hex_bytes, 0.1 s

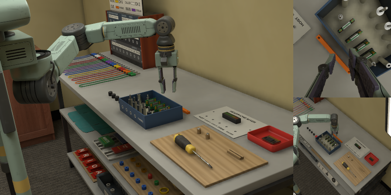R 49 478 1414, 0 100 0, -98 0 19, 30. Base. Camera 576, -3 34 94, 100 8 0

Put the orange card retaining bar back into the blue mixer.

7B87B57F67F980F642BFA800800800
